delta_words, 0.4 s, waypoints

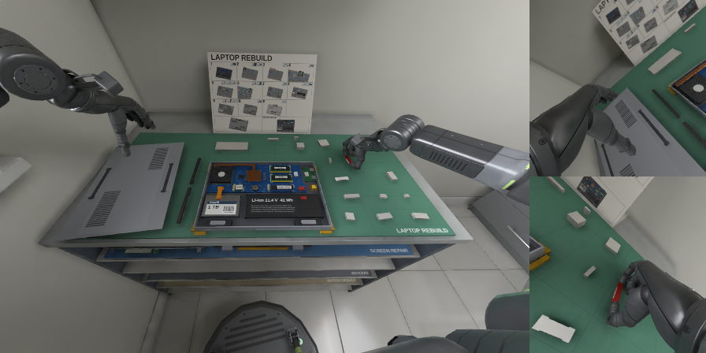R 323 448 483, 0 100 0, -14 -1 99, 24, tips 16 20 106, 16 74 107, 6 44 70, -10 41 62, -21 39 56. L -323 286 387, 0 100 0, -6 0 -100, 96, tips 15 12 123, 21 -106 124, 4 -106 125, -13 -107 122, -28 -104 102. Base. Head -11 41. Camera 457, 2 75 67, 100 -2 0

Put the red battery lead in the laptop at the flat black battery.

R left 1 up 11 near 1 close 15t500504499i500496499m500500496r500500496l500500498 L right 0 tipaway 0 B500500500
